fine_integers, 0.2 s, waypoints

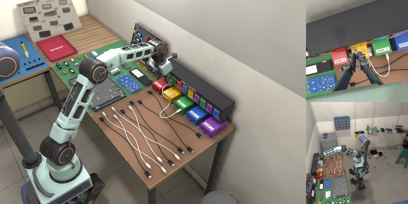R 722 117 131, 35 0 -94, 1 -100 0, 10. Base. Camera -32 -771 1082, 42 59 -69, 80 -59 -1
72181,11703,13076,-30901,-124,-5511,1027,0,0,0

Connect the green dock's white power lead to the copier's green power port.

72592,11721,13076,-30888,-175,-5443,43,5,8,4
